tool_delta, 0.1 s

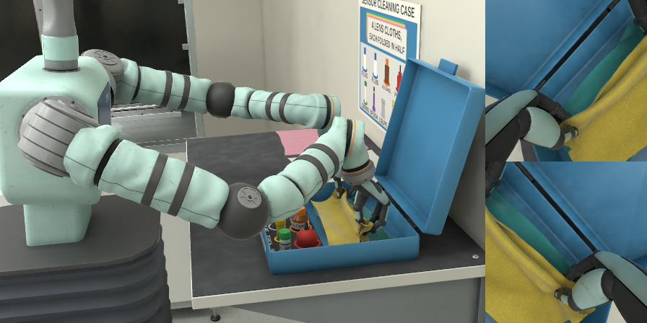R 208 548 1073, -31 95 -3, 95 31 10, 0, tips 14 38 103, 19 48 106, 3 44 103. L 191 549 1246, -31 95 -4, -94 -31 -10, 0, tips 15 -38 103, 18 -48 105, 5 -43 103. Base. Camera 591, -2 34 94, 100 7 0

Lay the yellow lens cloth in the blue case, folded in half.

R500513503503500500500t501515494i498484493m500497498 L500489503497500500500t503472483i498522488m499507496 B500500500
